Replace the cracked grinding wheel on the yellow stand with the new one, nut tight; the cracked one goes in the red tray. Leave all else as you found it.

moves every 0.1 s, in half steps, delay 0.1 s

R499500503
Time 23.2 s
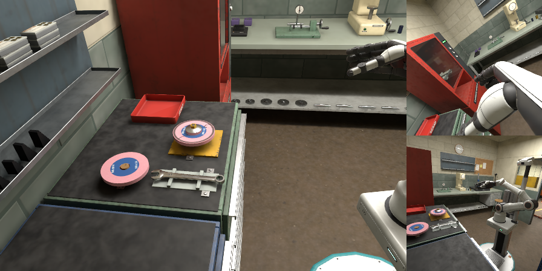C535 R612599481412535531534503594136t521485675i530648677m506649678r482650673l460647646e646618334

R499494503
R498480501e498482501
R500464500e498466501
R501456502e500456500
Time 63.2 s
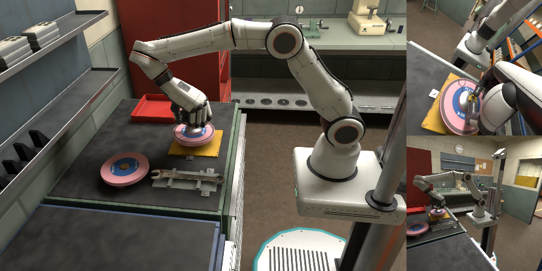C535 R483650474498600499599501490003t525548653i525584656m509561600r486557590l470556581e553570463

R505500503504392499500m500500496r500501496l501501497
R505500503504390499500m500500496r500501496l500501497
R503500503504390499500m500500496r500501496l500501497
R501500504504392499500m500500496r500501496l500501497
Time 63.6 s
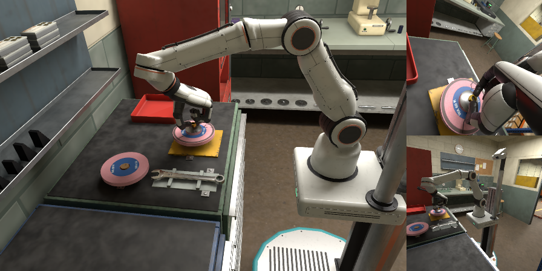C535 R484650474500600499576501566002t524549653i525584657m509561594r486558584l470558576e566562456

R499500504504392501500m500501497r500501497l500501497
R499500502502392501500
R499500502502394501500t502504499m500502498r499502498l500501498
R496500501502398501500
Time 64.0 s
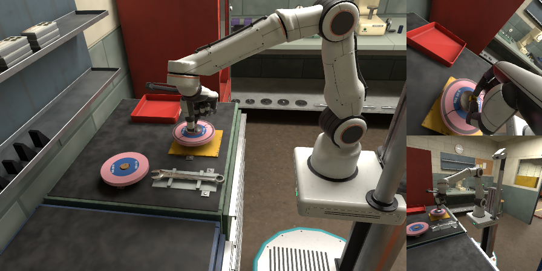C535 R485650475501600499504501600003t523549653i525584657m509563590r486559581l469559573e589555457

R496500499502400501500
R498500499501406502500
R499500498501414504500
R501500498501426504500
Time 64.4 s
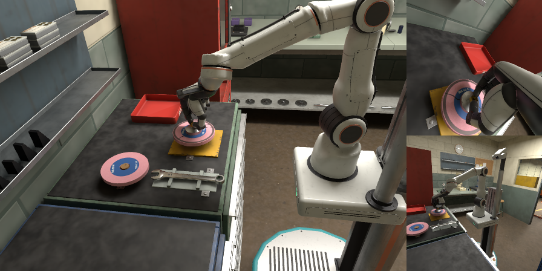C535 R484650476502600500436501576003t523549653i525584657m509564589r486560580l469560572e609553459

R501500498501438502500
R501500498499448502500
R501500498499454502500
R501502498499458502500
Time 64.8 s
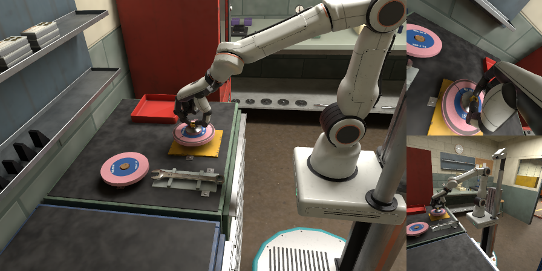C535 R483650476502600500408501540003t524549653i525584657m509564589r486560580l469560572e614554458

R501502498499460502500
R501502498499462502500
R501502498501462502500
R501500498501462502500
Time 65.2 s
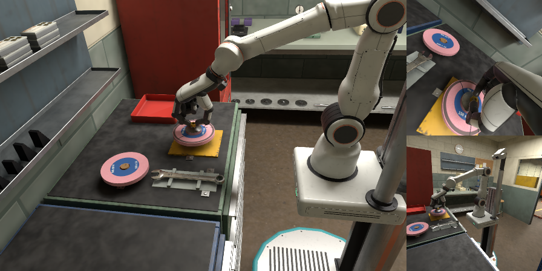C535 R483650476501600500401501510003t524549654i525584657m509564589r486560580l469560572e613553458

R501502498498460501500
R501502496498458501500
R501500496498454501500
R501500498498448501500
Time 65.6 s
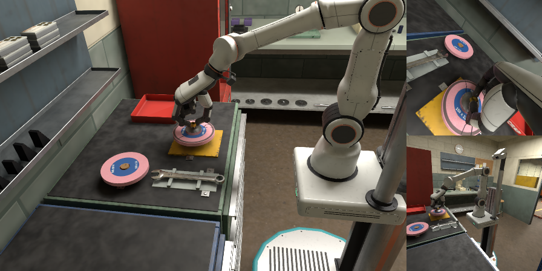C535 R483650476500600501402500479004t523548654i525583657m509564589r485560580l469560572e608553458

R501502498498442501500
R499502498498436499500
R499502498498428499500
R499502498499420498500
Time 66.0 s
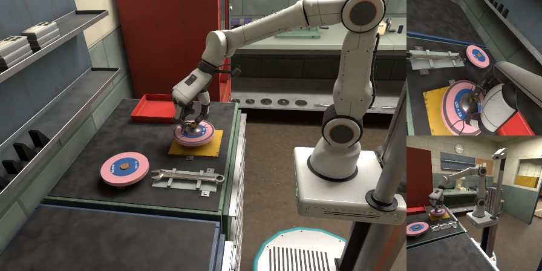C535 R482650476499600501423500437004t524548654i525582657m509564589r486560580l469560572e595554464

R499502498499418498500
R499502498499416496500
R501502498499412496500
R501502496499410496500
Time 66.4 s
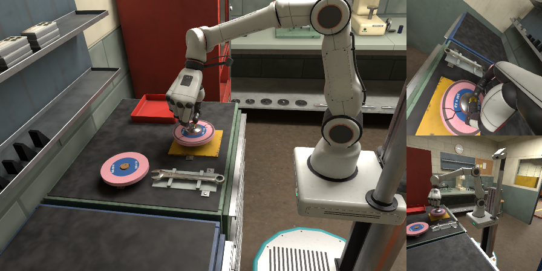C535 R482650475498600501476501403004t525547654i526582657m509564589r485560580l469560572e577559471

R499502496499418496500
R499502498500450494500
hold
hold
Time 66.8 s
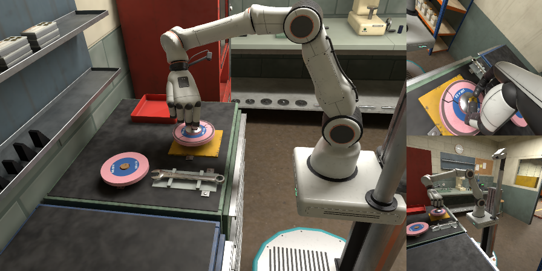C535 R482650475499600500524501403004t525547654i526582656m509564589r485560580l469560572e566563473

R502500499
R502494499
R500486500
R484480502500504500500
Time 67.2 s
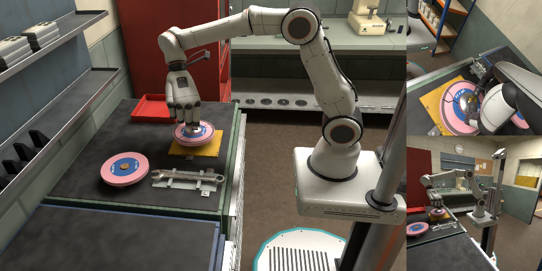C535 R482649475500600500523500403004t525547655i526581656m509564589r485560580l469560572e566564473

R466482505500506500500t500509497i501493497r500501499
R442492510500510500500
R423502515500514500500
R415508515500514500500
